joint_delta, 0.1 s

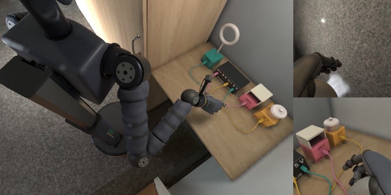R joints -47 20 48 137 8 -66 105, 264 -570 962, 66 -13 -74, -19 -98 1, 54, tips 15 0 125, 15 94 125, 7 44 74, -10 40 66, -21 39 59. L joints -26 25 -32 103 -14 -97 77, 118 276 639, -63 11 -77, -56 -76 35, 96, tips 15 12 123, 21 -106 124, 4 -106 125, -13 -107 122, -28 -104 102. Torso joints 750. Base. Camera -152 -387 1648, 36 18 -92, 44 -90 0

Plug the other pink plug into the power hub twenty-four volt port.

R457489535524555514463499t500499500i499501500m500500500r500500500l501500499 L500500500499500501500500 B500500500
